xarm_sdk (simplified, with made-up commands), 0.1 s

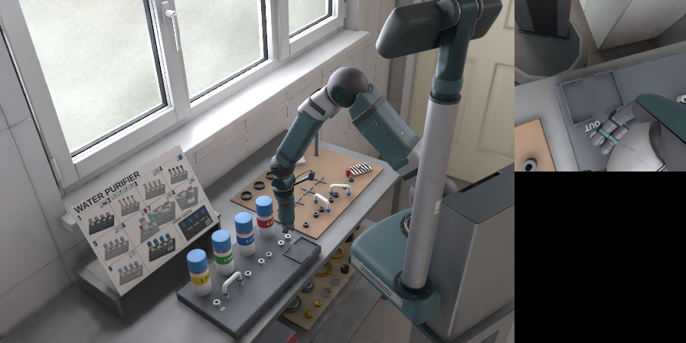R 476 153 107, 45 -39 -80, -60 52 -60, 32, tips 15 23 124, 21 70 125, 5 70 125. Base. Camera -571 822 1166, 72 -39 -57, -51 -86 -6
arm.set_servo_cartesian([476.3, 152.7, 107.5, -143.0, 0.0, -131.0])
arm.set_gripper_position(280)
arm.move_thumb(15.0, 23.5, 124.4)
arm.move_index(21.2, 69.9, 125.2)
arm.move_middle(4.6, 70.2, 125.0)
base.move(0.0, 0.0, 0.0)

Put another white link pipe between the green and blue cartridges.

arm.set_servo_cartesian([496.2, 105.5, 106.4, -143.0, 0.0, -142.5])
arm.set_gripper_position(281)
arm.move_thumb(14.9, 23.6, 124.4)
arm.move_middle(4.7, 70.7, 125.0)
base.move(0.1, 0.0, 0.0)
